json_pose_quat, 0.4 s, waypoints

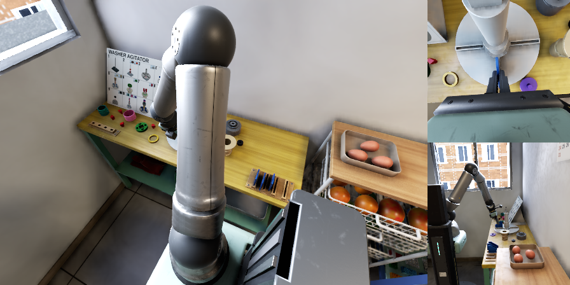R 307 -367 84, 0 -34 -94, -100 0 0, 4. Camera -37 80 712, 25 -58 -77, -92 -40 0
{"arm": {"position": [0.307, -0.367, 0.084], "rotation": [0.124, 0.697, -0.695, 0.121], "gripper": 0.004}}

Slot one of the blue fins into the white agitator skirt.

{"arm": {"position": [0.308, -0.366, 0.073], "rotation": [0.128, 0.697, -0.695, 0.123], "gripper": 0.000}}
